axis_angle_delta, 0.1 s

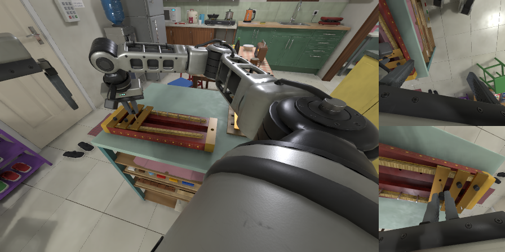R 502 -229 133, 22 -15 -96, 57 82 0, 12. L 428 -21 275, 0 0 -100, 0 100 0, 110. Base. Head -51 44. Camera 92 -63 429, 45 -55 -70, -77 -63 0

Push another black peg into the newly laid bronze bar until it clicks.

right position: -0.1 0.0 -0.2; gripper: 0.0
left position: 0.0 0.0 0.0
base: 0.0 0.0 0.0
